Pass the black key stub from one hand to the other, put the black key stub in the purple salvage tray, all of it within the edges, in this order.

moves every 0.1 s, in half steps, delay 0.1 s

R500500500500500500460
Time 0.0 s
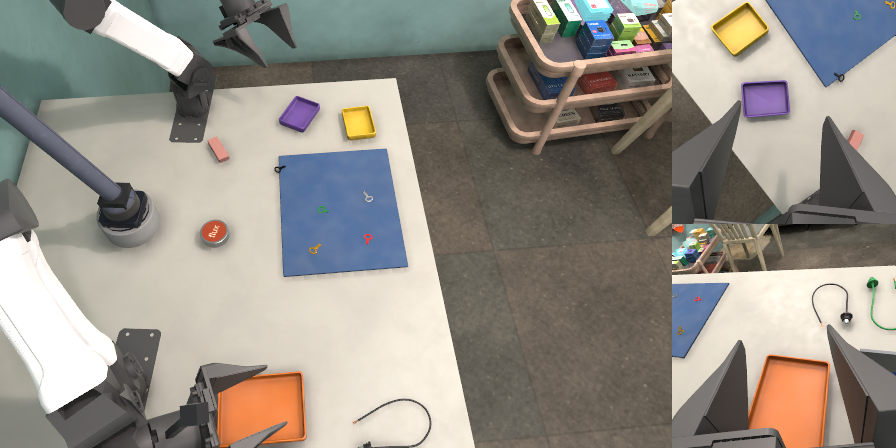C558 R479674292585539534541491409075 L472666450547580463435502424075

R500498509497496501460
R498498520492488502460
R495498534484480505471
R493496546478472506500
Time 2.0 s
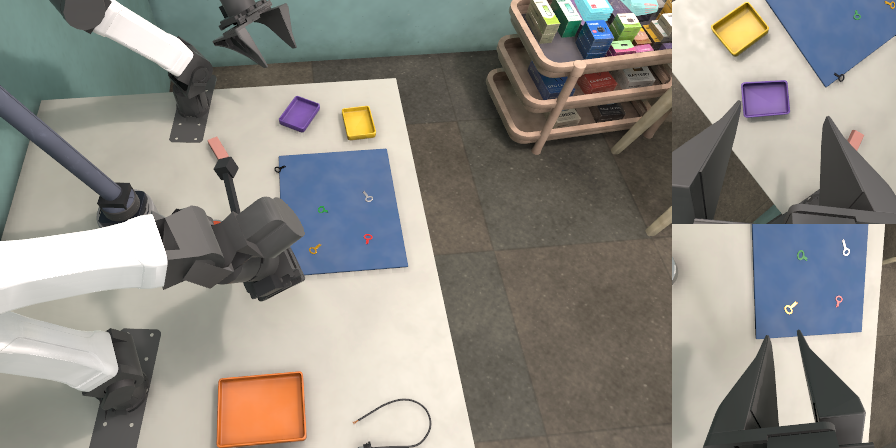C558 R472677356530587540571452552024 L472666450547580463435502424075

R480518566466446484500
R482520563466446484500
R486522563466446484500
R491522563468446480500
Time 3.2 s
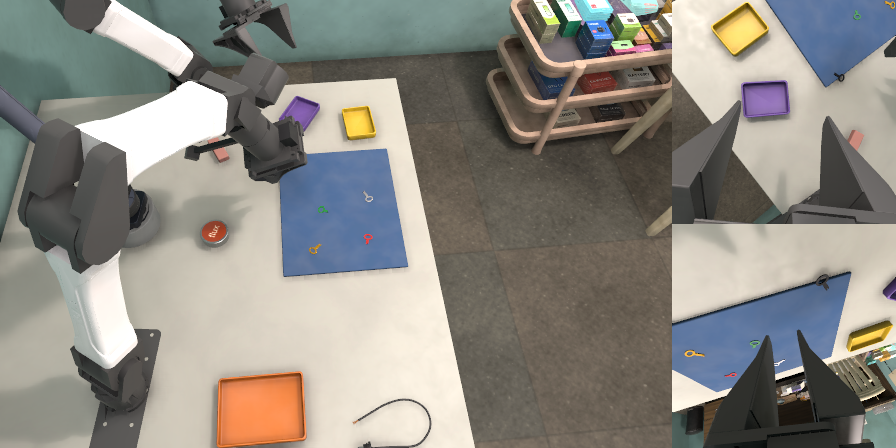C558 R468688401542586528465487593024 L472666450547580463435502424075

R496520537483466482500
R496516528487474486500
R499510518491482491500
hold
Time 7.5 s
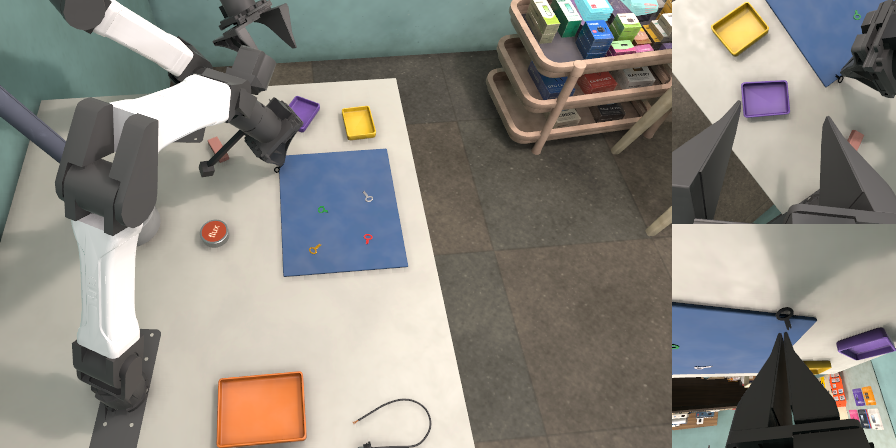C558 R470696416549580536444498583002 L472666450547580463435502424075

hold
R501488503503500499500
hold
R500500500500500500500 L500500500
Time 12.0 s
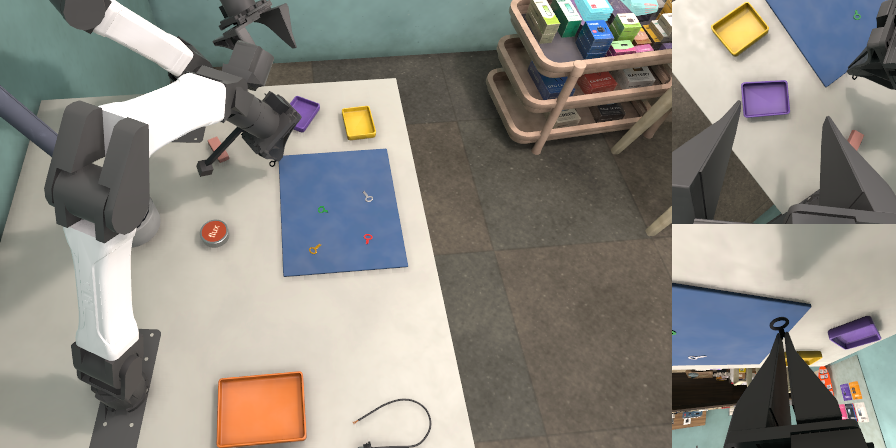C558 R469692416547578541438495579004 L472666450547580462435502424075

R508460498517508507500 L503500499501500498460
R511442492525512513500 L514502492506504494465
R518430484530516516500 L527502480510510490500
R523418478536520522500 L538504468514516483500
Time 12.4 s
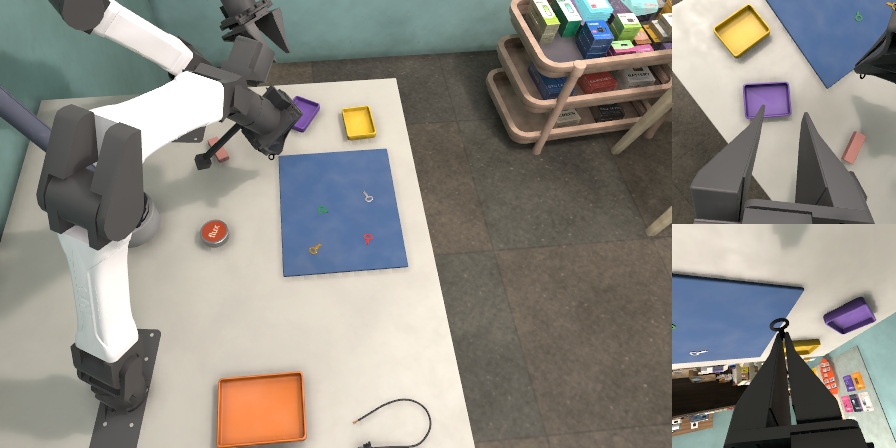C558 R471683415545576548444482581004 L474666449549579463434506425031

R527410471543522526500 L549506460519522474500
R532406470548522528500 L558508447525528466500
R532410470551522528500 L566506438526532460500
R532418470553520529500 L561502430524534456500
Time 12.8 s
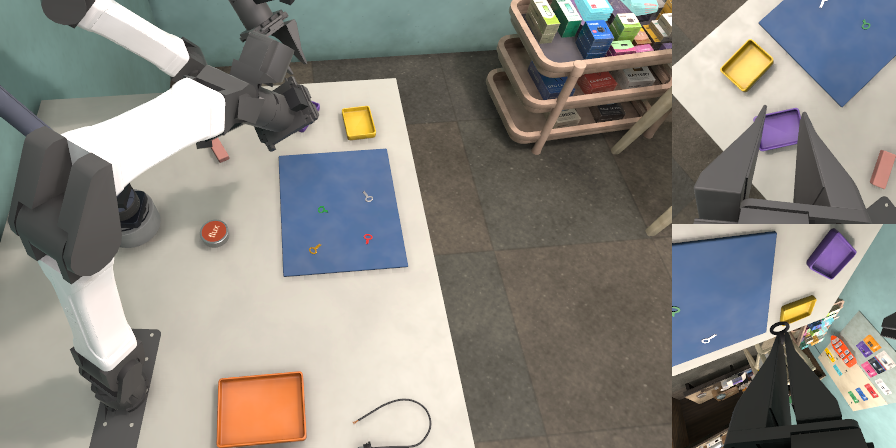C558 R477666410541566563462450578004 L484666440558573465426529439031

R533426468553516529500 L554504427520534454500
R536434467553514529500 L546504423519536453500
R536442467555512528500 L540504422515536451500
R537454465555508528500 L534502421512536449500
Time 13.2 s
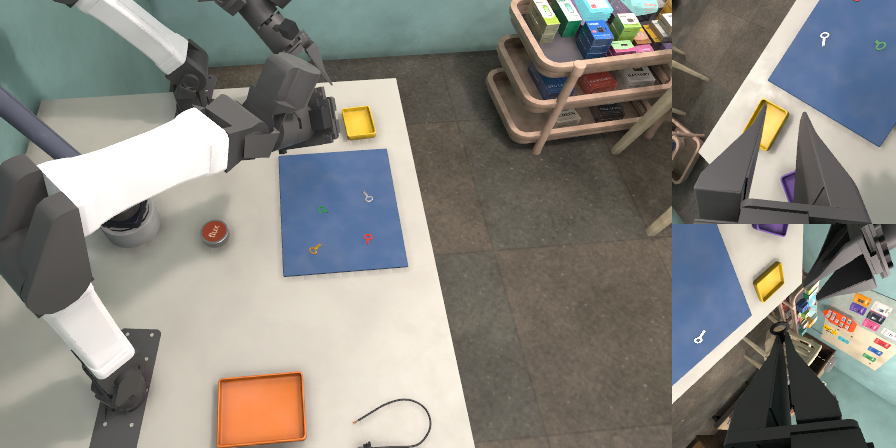C558 R484652404538548579482420557004 L495666425571557458429559462031

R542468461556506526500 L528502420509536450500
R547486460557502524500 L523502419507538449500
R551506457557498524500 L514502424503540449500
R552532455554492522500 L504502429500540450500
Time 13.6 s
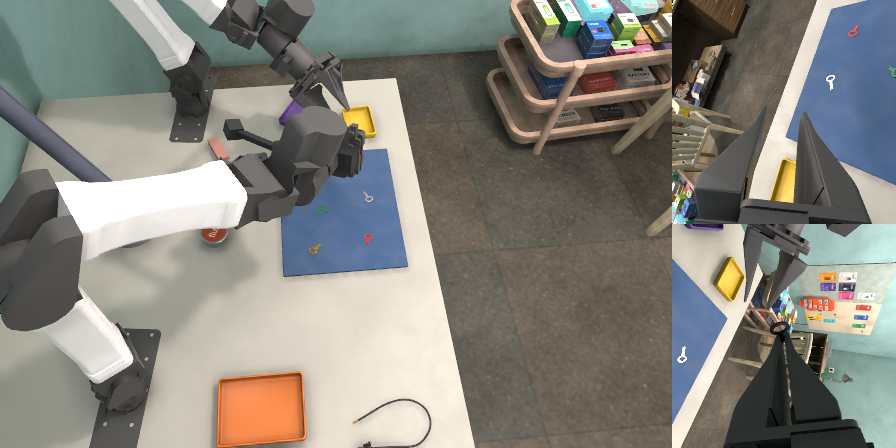C558 R493647396535521591499403523004 L501666410575534443448583480031

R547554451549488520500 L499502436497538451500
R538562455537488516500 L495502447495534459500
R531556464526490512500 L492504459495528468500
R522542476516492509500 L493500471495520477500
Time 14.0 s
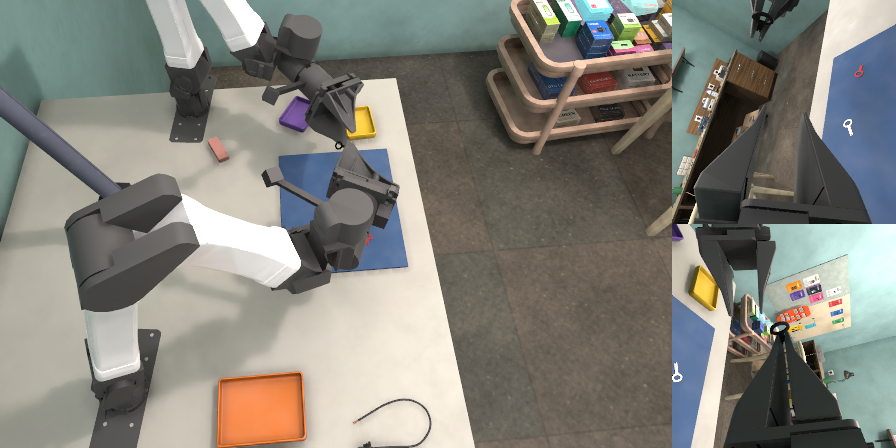C558 R502658388527496596511401493004 L502666398566509425473595487031

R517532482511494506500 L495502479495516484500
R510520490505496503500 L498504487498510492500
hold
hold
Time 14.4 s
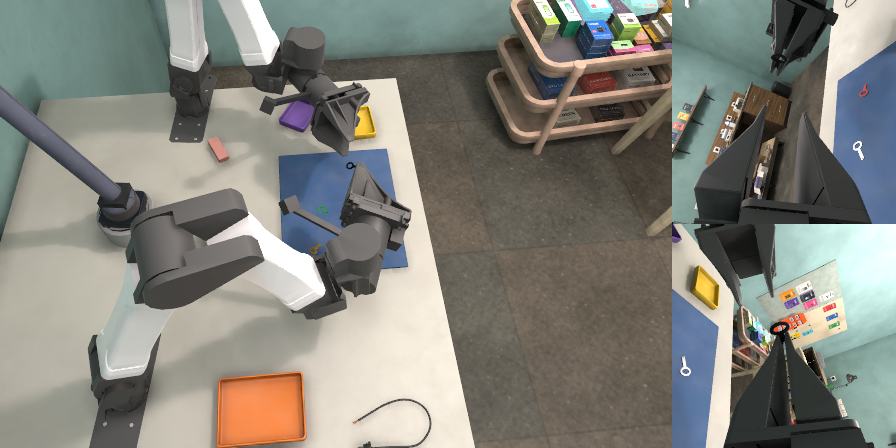C558 R505663385524490597513402487004 L501666395560500420482597487031

hold
L498496487498502499500
L496490473497502496500
L497482460497502494500
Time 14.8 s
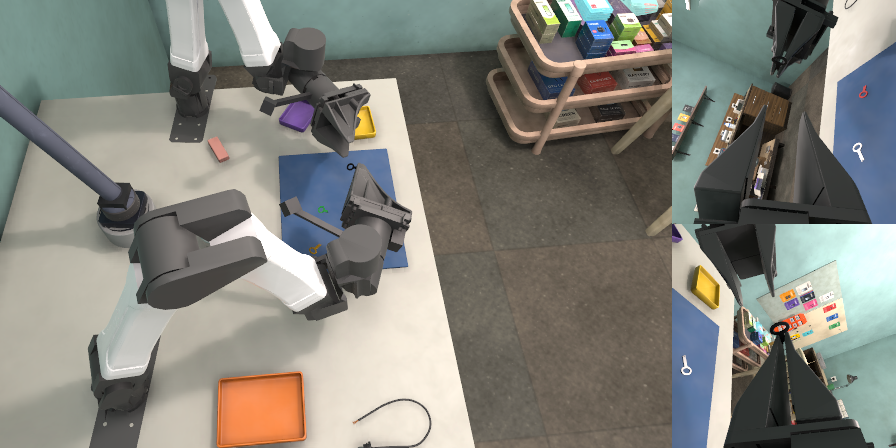C558 R505663385524490597513402487004 L501666393559499419482597486031

L499478452497502494500
L504480455
L508488461497500496500
L508494473498500499500
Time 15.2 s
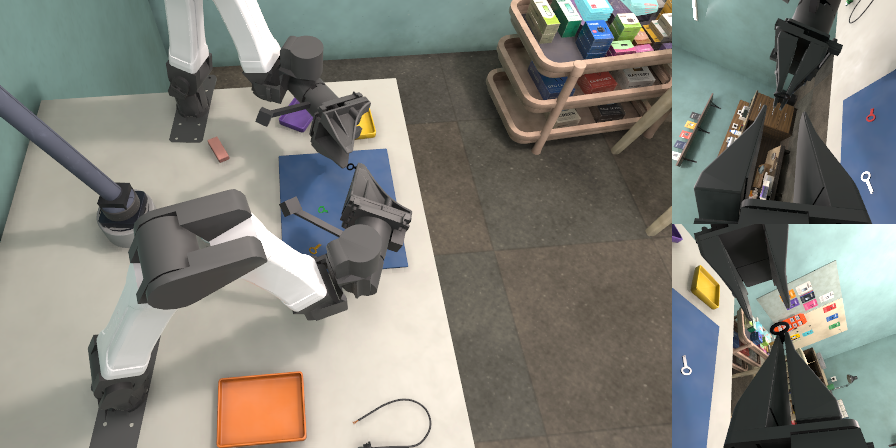C558 R505663385524491597513402487004 L501662385559496419486598485031

L505498478
hold
hold
hold
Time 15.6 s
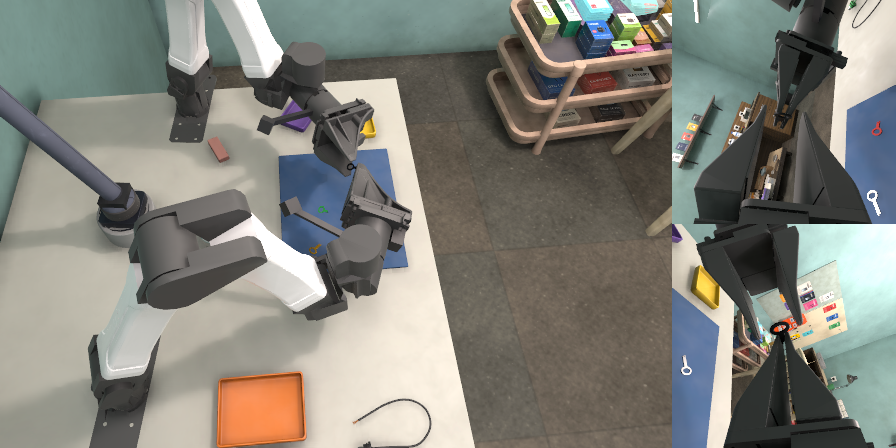C558 R505663385524491597513402487004 L502661381558495419486598484031

L504500500
hold
hold
L503502499
L503502499500500500497
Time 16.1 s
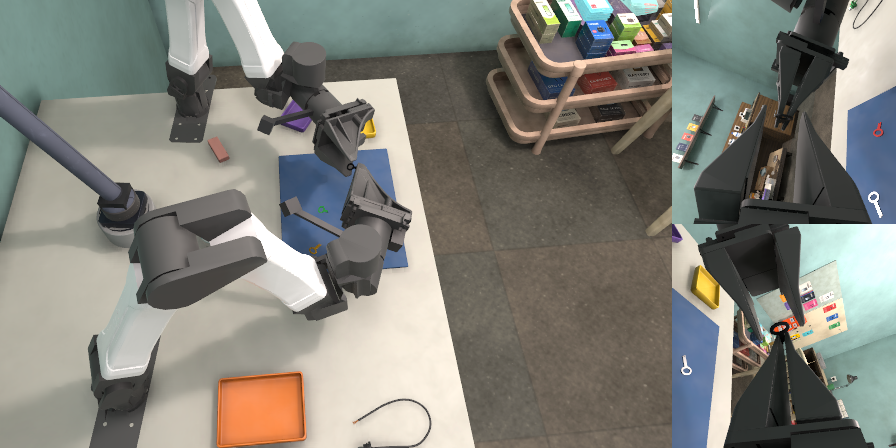C558 R505663385524491597513402487004 L502661381559495419486598484031

hold
L504500502500500500497
hold
L501500498500500500497
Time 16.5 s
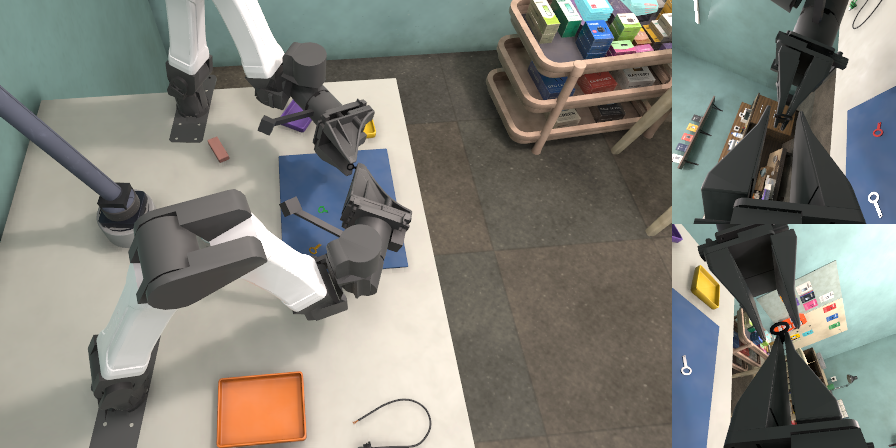C558 R505663385524491597513402487004 L502661381558495419487598484025

hold
L504500502500500500497
hold
L501500498500500500497
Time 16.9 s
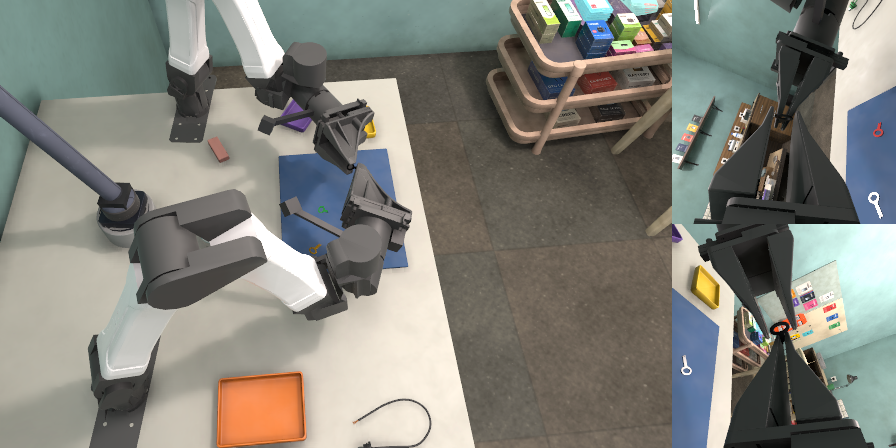C558 R505663385524491597513402487004 L502661381558495419487598484019

hold
L504502502502498501497
hold
L504502502499500502497
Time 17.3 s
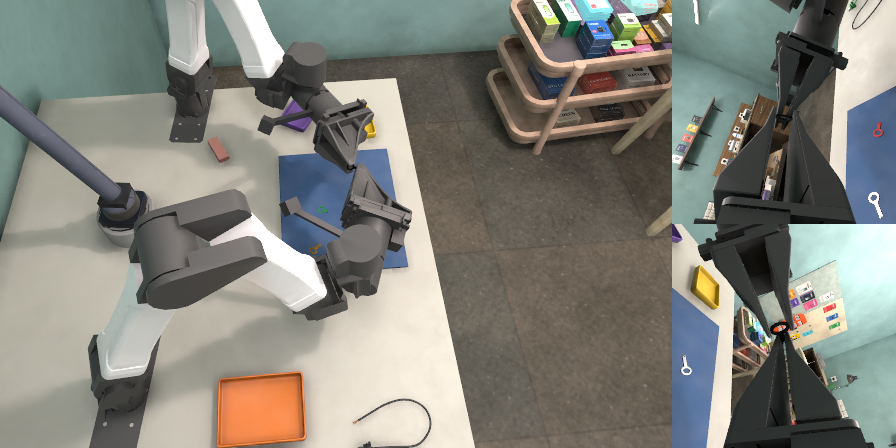C558 R505663385524490597513402487004 L502661381558495419487598484015

hold
hold
hold
R503504499499500502510
R503504499499500502505 L503500499
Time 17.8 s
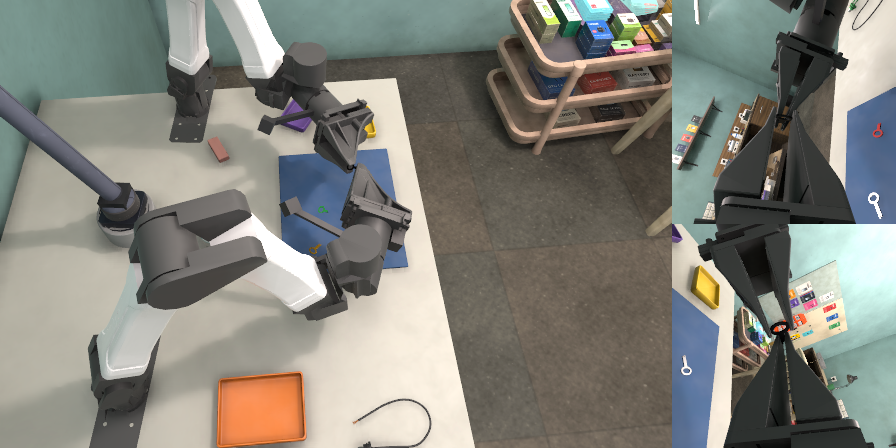C558 R505663385524490597513402487004 L502661381558495419486598484015

hold
R503502499
hold
hold
R502504492
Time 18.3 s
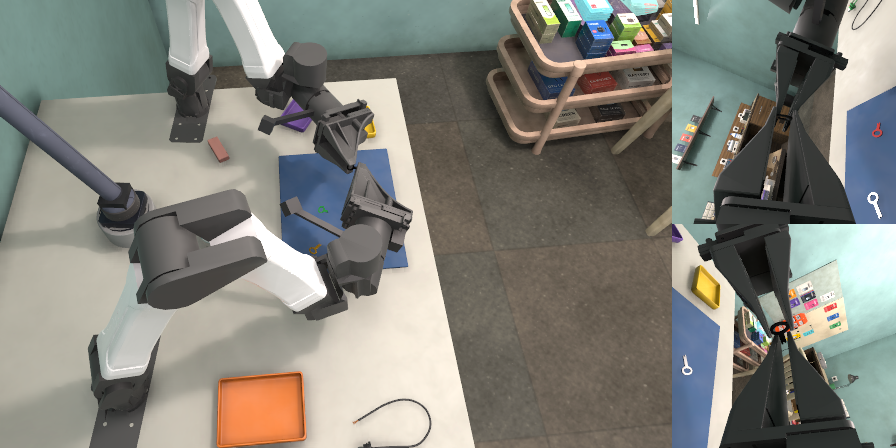C558 R505663385524491597514402487008 L502661381558495419486598484015

R504506480
R508508464 L504500505504496502500
R513510450500502500500 L505502512511490506500
R524510440500508500500 L505506521519484508500
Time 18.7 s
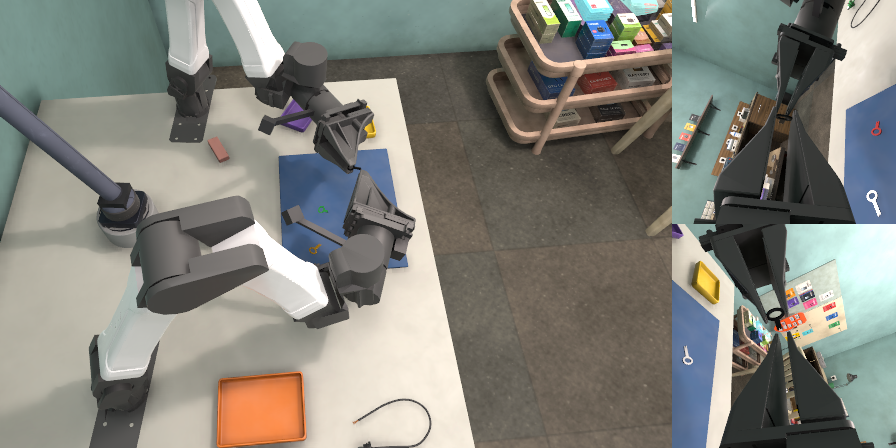C558 R507663378524491597513402487008 L503661382560498420485598486015

R537508431501516503500 L502512533528478511500
R544506431501518503526 L501522544537474516500
R542508439499518502500 L495530554547470519500
R534506450499514502500 L489538567553470520500
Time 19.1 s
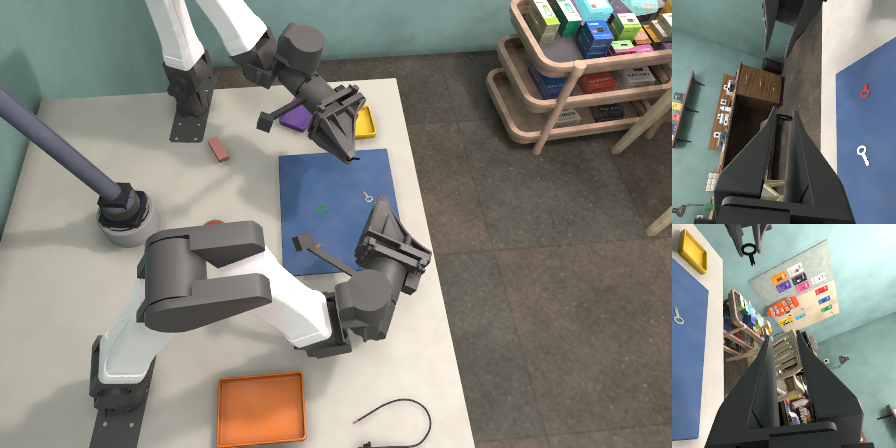C558 R514664365535491593512402486034 L503665390571523434475597507015

R526504464500512500500 L484540576558474518500
R518502476 L475538575558480518500
R509500487500504500500 L467536578560484519500
R505500496 L462536582560486519500
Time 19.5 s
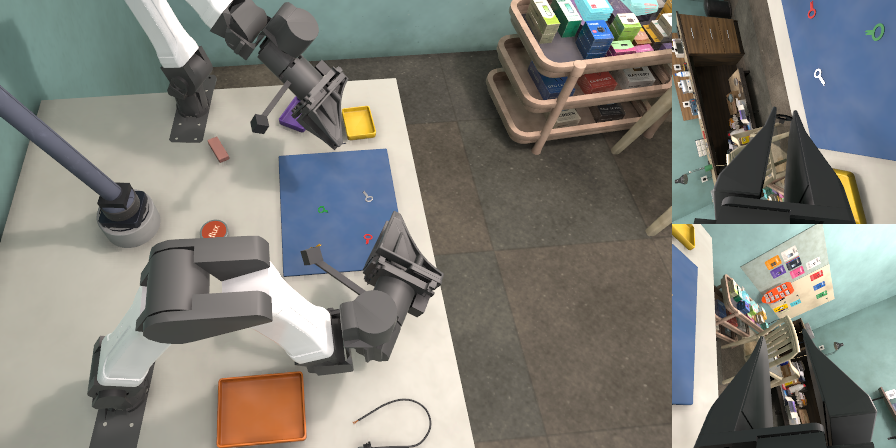C558 R518664360540491591511402485034 L498673404574555461459582539015

L460538585563490518500
L454538584562494520500
L448538583561498522500
L443536583560502524500
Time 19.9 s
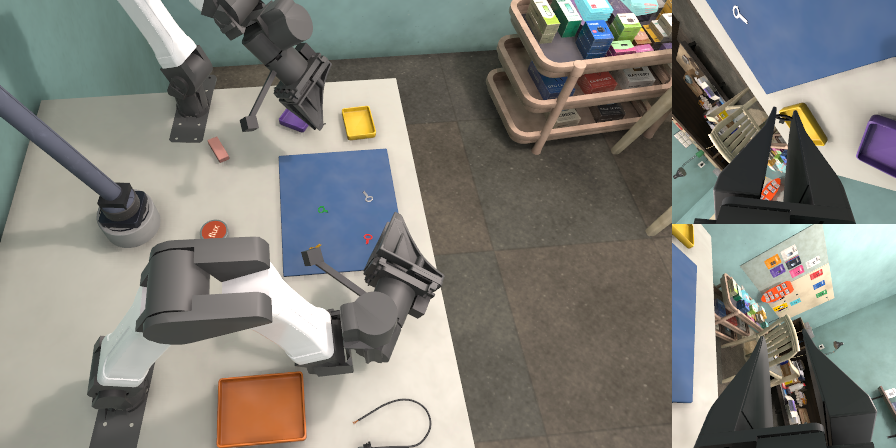C558 R518664360540491591511402485034 L488682421565576493446552566015

L445532584560504524500
L450528580557506522500
L455524571549506520500
L465520556537506516500
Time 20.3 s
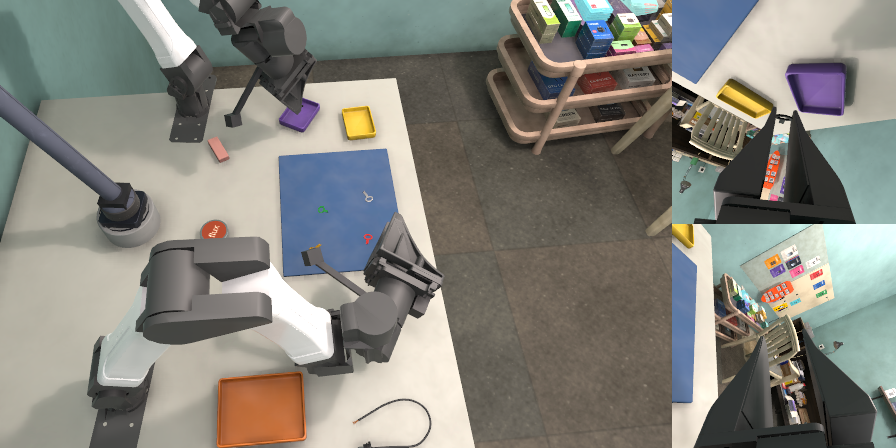C558 R518664360540491591511402485034 L478688437552582522442515580015

L473516542527504513500
L481512526518504510500
hold
L495504504
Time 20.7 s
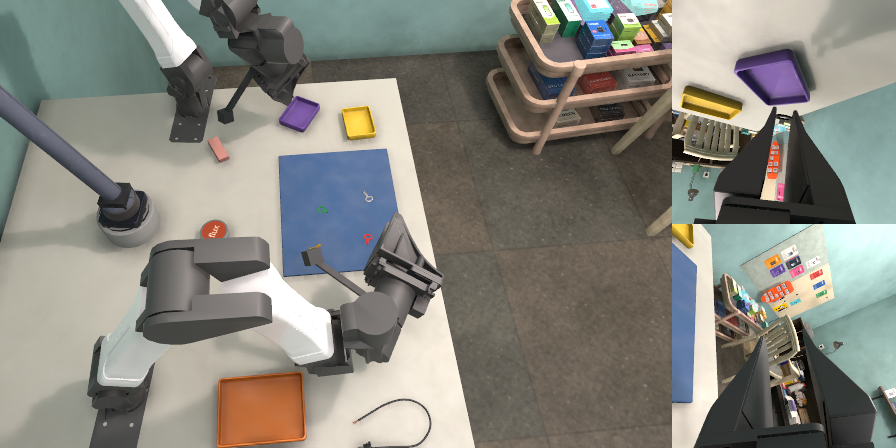C558 R518664360540491591511402485034 L474690442548582531444501583015

hold
hold
L505510503501502498500
L514518503498502495500
L525530500497504494500
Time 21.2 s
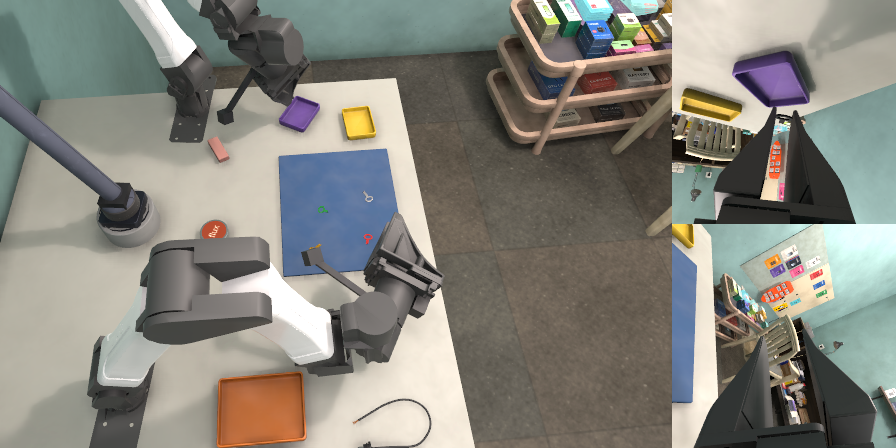C558 R518664360540491591511402485034 L475692443549581531445502583015

L528538499495504493500
L522540498497502494500
L513534500497502496500
L507526499
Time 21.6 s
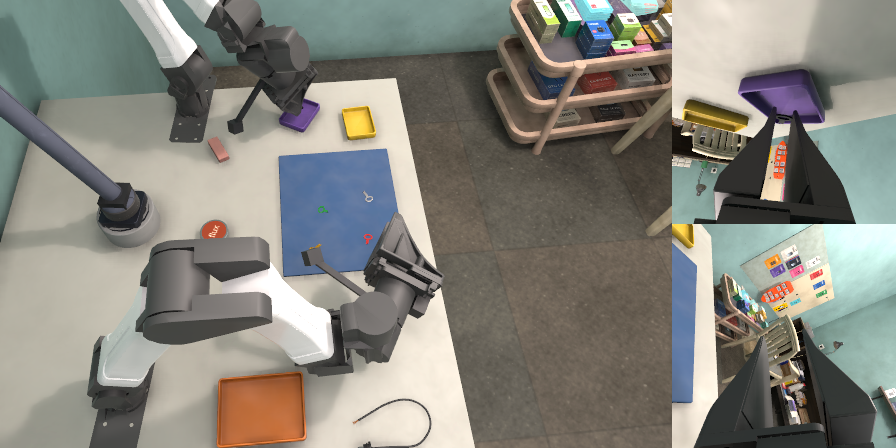C558 R518664360540491591511402485034 L480699442553580528446506584015

L504520500
hold
hold
L497506501
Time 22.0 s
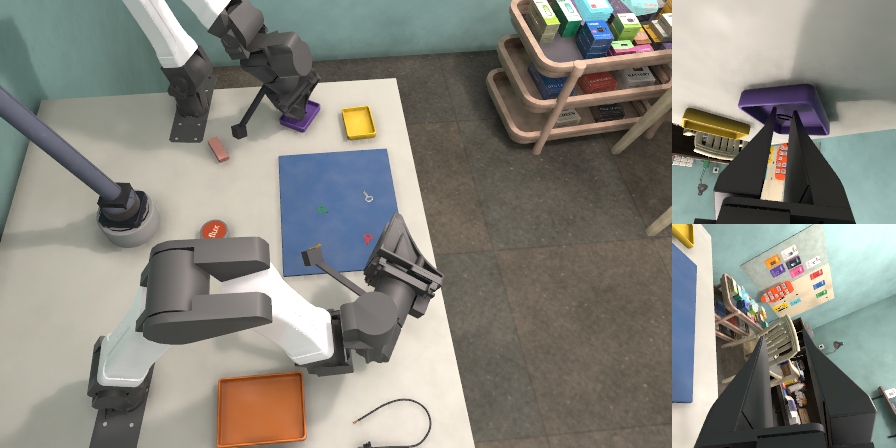C558 R518664360540491591511402485034 L481701442554580527447507584015

hold
L497506501499500502511
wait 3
L493504501
L489490499
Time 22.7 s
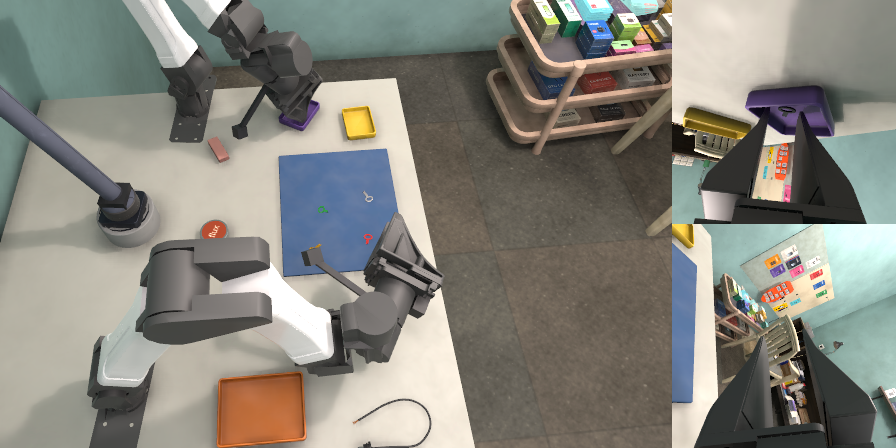C558 R518664360540491591511402485034 L481701442555579527447508584026

L481468497501498503500
L477440488
L475422479500500500519
L469414477
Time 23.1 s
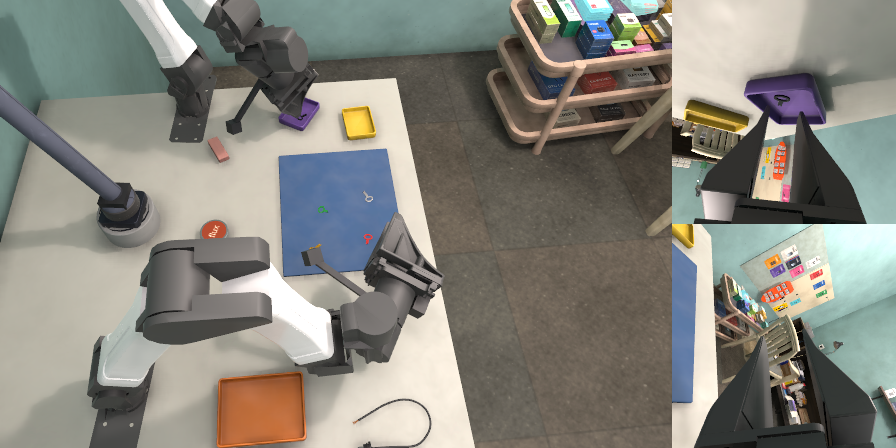C558 R518664360540491591511402485034 L477693440553580527446507584027

L463418480
L466432484
L475452491
L487474495
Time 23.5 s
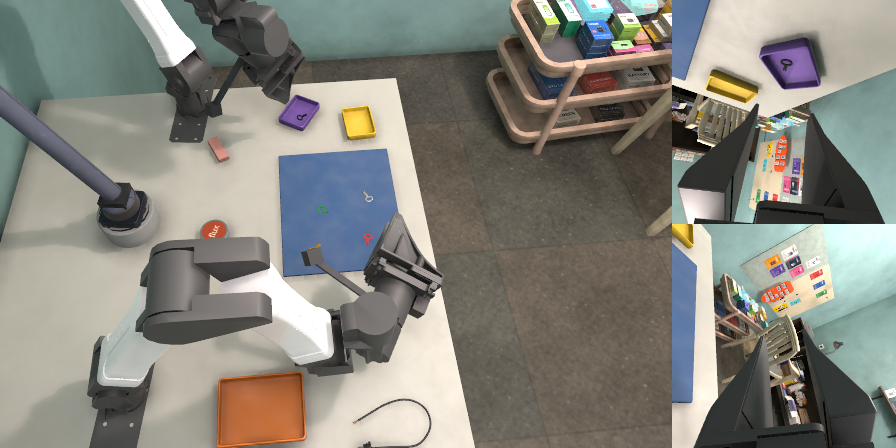C558 R518664360540491591511402485034 L471679436553580527446507584045

hold
hold
hold
hold
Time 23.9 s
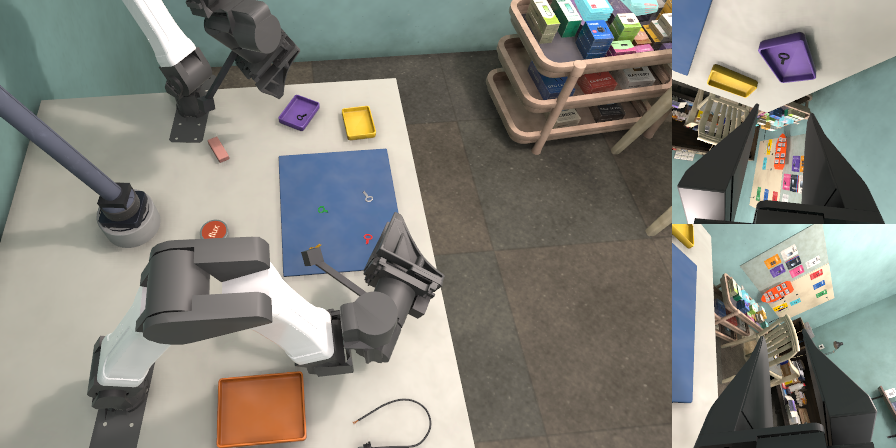C558 R518664360540491591511402485034 L470677436552581528446506584045

hold
hold
hold
hold
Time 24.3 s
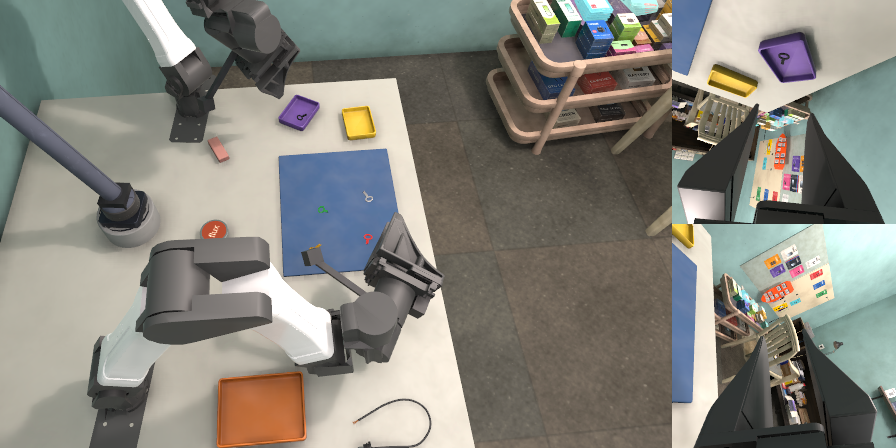C558 R518664360540491591511402485034 L470677436552581528446506584045

hold
hold
hold
hold
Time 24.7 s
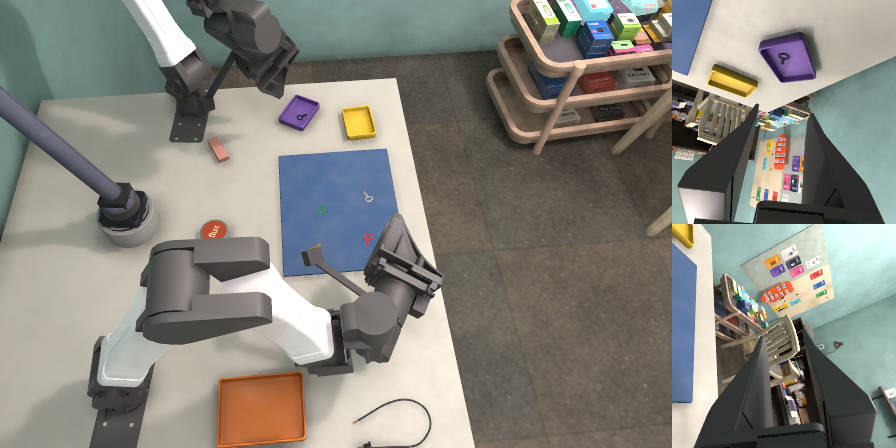C558 R518664360540491591511402485034 L470677436552581528446506584045

done
